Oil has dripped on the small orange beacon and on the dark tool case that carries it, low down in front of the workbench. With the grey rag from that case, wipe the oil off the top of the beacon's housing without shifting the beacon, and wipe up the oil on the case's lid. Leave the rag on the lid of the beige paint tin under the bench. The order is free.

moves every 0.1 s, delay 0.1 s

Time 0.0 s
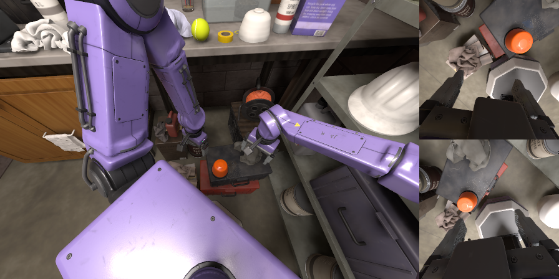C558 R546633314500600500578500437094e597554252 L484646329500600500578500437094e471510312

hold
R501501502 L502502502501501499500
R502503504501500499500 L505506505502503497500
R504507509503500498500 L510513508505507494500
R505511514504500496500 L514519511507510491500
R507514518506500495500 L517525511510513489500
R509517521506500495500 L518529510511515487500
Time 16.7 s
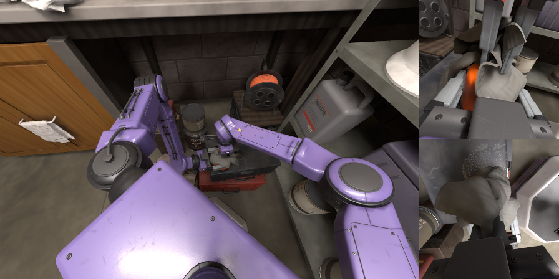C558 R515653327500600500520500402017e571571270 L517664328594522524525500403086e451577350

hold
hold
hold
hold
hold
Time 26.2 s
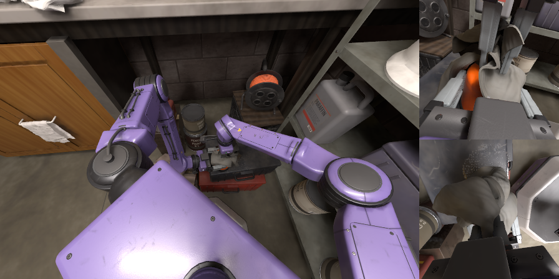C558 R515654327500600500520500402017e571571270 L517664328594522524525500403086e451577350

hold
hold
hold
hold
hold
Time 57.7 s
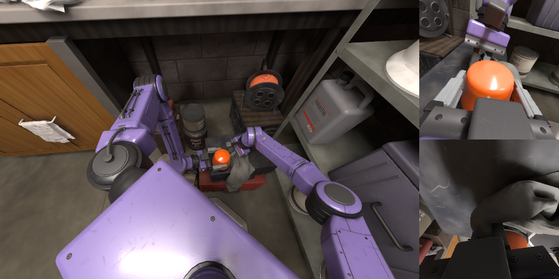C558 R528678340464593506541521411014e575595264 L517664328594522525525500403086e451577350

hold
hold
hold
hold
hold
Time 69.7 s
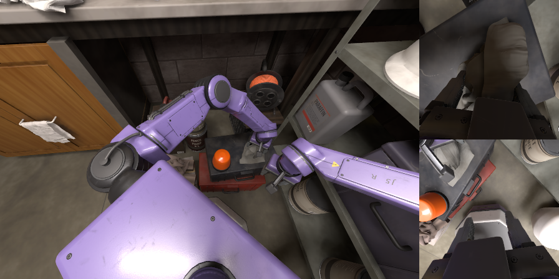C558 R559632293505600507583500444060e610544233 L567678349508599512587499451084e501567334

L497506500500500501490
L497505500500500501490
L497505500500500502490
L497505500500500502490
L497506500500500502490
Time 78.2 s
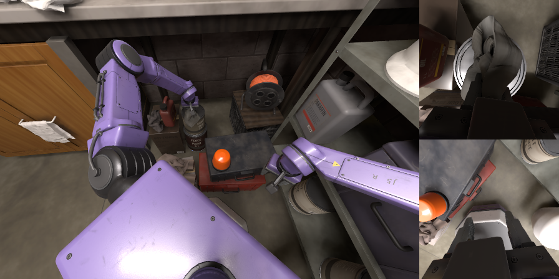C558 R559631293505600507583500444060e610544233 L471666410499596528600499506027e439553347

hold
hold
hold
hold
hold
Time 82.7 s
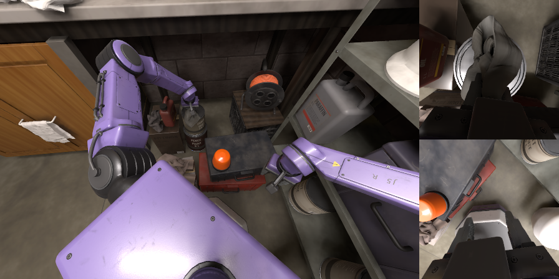C558 R559631293505600507583500444060e610544233 L471666410499596528600499505027e439553347

hold
hold
hold
hold
hold
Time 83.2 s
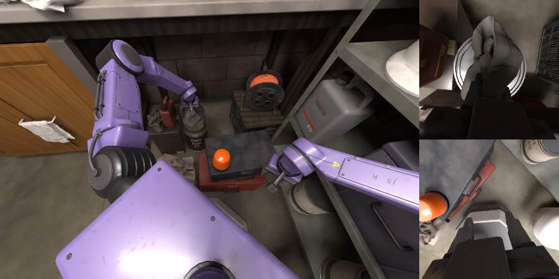C558 R559631293505600507583500444060e610544233 L471666410499596528600499506027e439553347

hold
hold
hold
hold
hold
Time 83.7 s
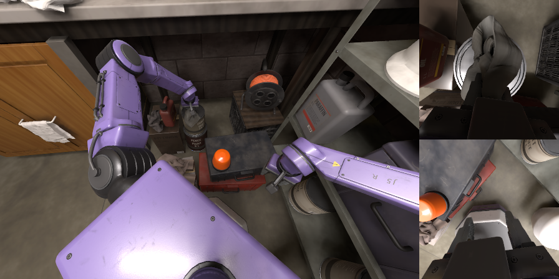C558 R559631293505600507583500444060e610544233 L471666410499596528600499506027e439553347

hold
hold
hold
L500501500500499500533
L500501500500500500500
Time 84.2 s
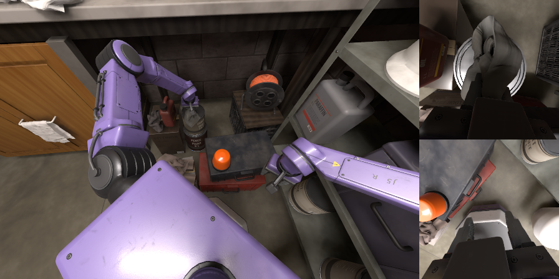C558 R559631293505600507583500444060e610544233 L471666410499596528600499506027e439553347

hold
hold
hold
hold
hold
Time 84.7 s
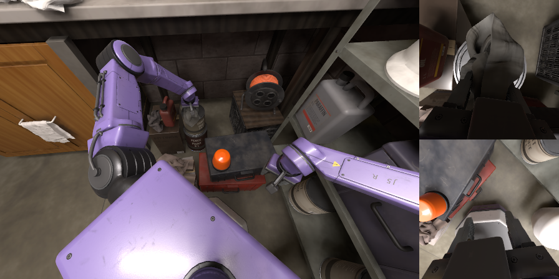C558 R559631293505600507583500444060e610544233 L471666410499596528600499505060e439553347

hold
hold
hold
hold
hold
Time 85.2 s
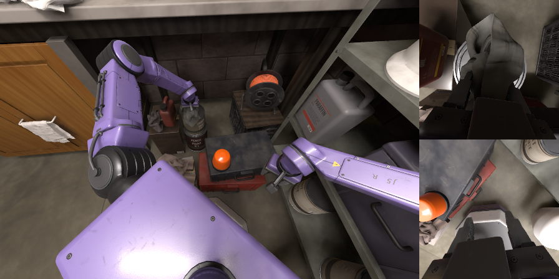C558 R559631293505600507583500444060e610544233 L471666410499596528600499506060e439553347

hold
hold
hold
hold
hold
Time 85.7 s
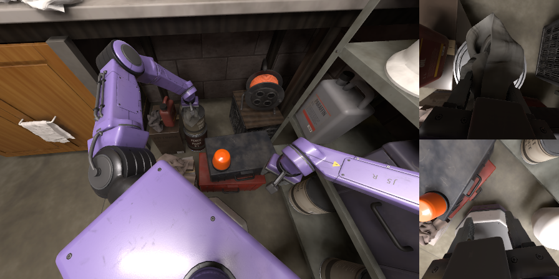C558 R559631293505600507583500444060e610544233 L471666410499596528600499505060e439553347

hold
hold
hold
hold
hold
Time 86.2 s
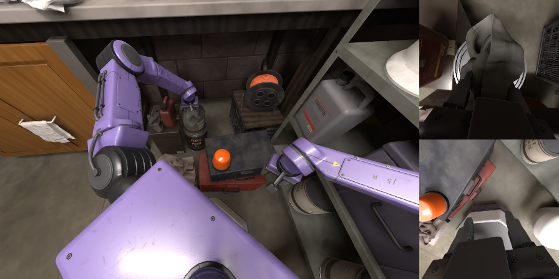C558 R559631293505600507583500444060e610544233 L471666410499596528600499505060e439553347

hold
hold
hold
hold
hold
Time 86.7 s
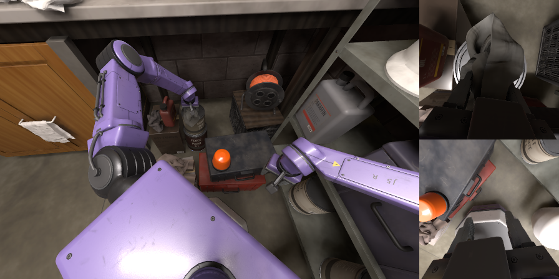C558 R559631293505600507583500444060e610544233 L471666410499596528600499505060e439553347

hold
hold
hold
hold
hold
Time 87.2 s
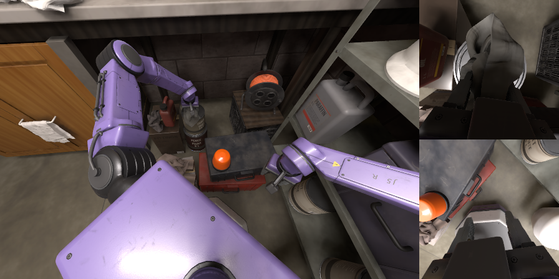C558 R559631293505600507583500444060e610544233 L471666410499596528600499505060e439553347

hold
hold
hold
hold
hold
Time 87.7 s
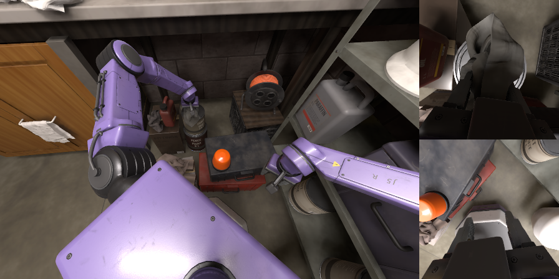C558 R559631293505600507583500444060e610544233 L471666410499596528600499505060e439553347

hold
hold
hold
hold
hold
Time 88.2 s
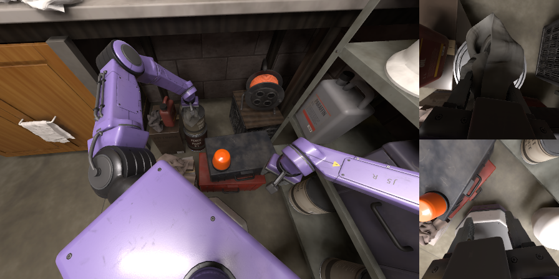C558 R559631293505600507583500444060e610544233 L471666410499596528600499505060e439553347

hold
hold
hold
hold
hold
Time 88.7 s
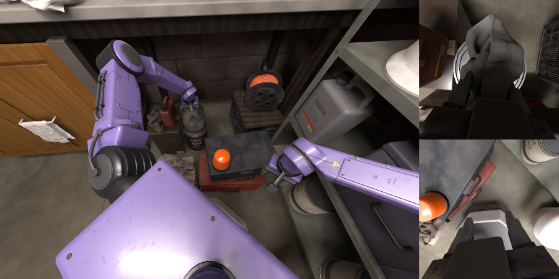C558 R559631293505600507583500444060e610544233 L471666410499596528600499505060e439553347

hold
hold
hold
hold
L500496499
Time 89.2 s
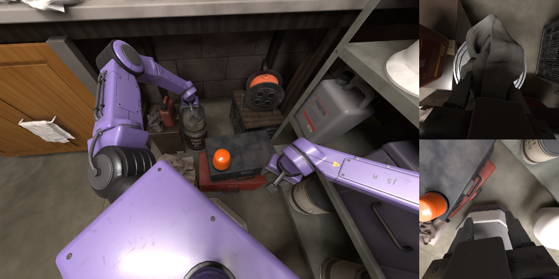C558 R559631293505600507583500444060e610544233 L471666410499596528600499505060e439553347

L500491497
L500483495
L500474492
L501467490
L501461488
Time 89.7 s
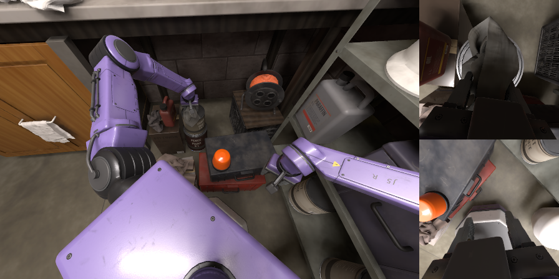C558 R559631292505600507583500444060e610544233 L471660408499596528600499505060e436548345

L502460483e489469484
L504460477
L506462469
L508465461
L509468456
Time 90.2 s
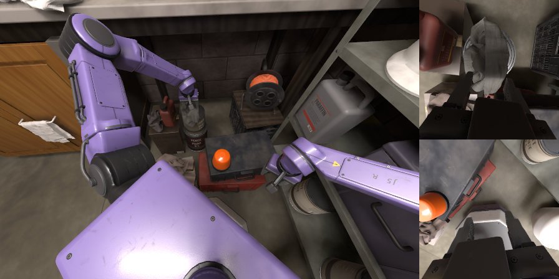C558 R559631293505600507583500444060e610543233 L473646401499596528600499505060e432538339

L510471454
L509475458
L507480465
L505487476
L503493486
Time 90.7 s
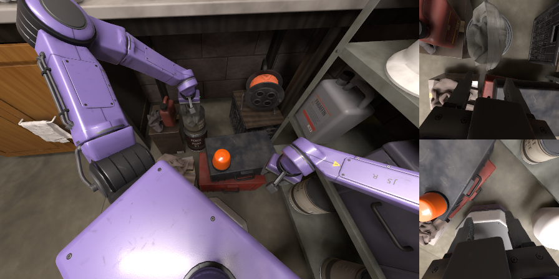C558 R559631293505600507583500444060e610543233 L476635385499596528600499505060e429525330

hold
hold
hold
hold
hold
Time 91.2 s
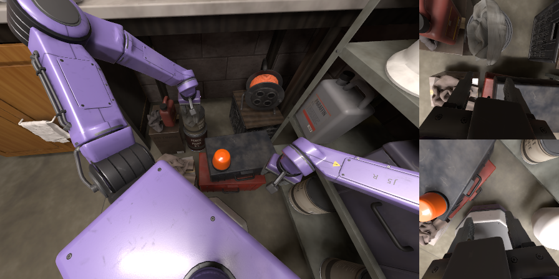C558 R559631293505600507583500444060e610543233 L477634383499596528600499506060e429524329

hold
hold
hold
hold
hold
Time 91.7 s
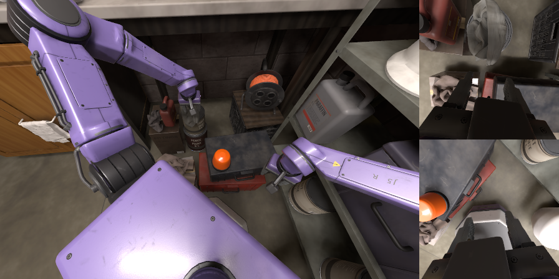C558 R559631293505600507583500444060e610543233 L477634383499596528600499506060e429524329

hold
hold
hold
hold
hold
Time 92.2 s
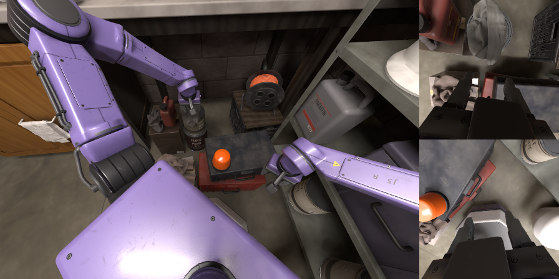C558 R559631293505600507583500444060e610543233 L477634383499596528600499506060e429524329

hold
hold
hold
hold
hold
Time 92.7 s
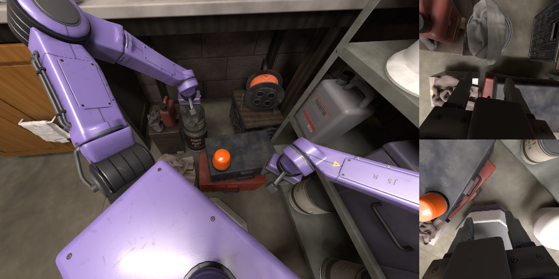C558 R559631293505600507583500444060e610543233 L477634383499596528600499506060e429524329

done
